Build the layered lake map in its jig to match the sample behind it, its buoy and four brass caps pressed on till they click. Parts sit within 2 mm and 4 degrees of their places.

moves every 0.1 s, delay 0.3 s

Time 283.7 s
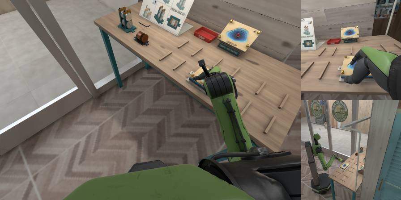C558 R559610356471578555586496550033t515514625i515581626m506544574r490540566e581620265 E492558

R520465518500496484500
R520466516500497485500
R515474512501498489500
R510484507501498493500
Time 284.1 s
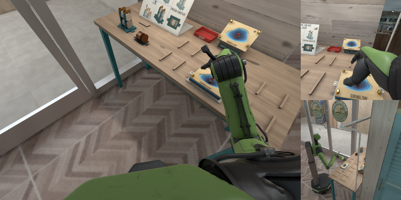C558 R567598363485583554581479555039t515510625i515584626m506544574r490540566e584614276 E492558

R505492503500499496500
hold
hold
hold
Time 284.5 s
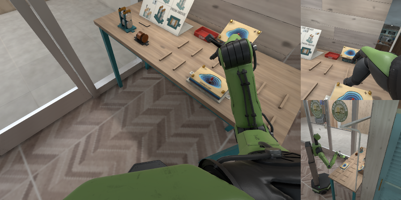C558 R574587368497584554574465558039t515509625i515584626m506544574r490540566e587608284 E492558

hold
hold
hold
hold
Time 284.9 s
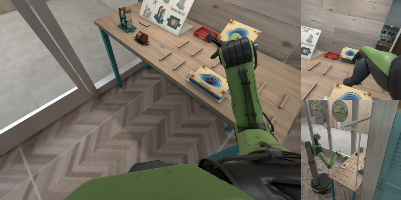C558 R574587368497584554574465558039t515509625i515584626m506544574r490540566e587608284 E492558

hold
hold
hold
hold
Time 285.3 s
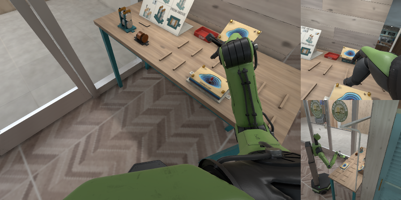C558 R574587368497584554574465558039t515509625i515584626m506544574r490540566e587608284 E492558

done
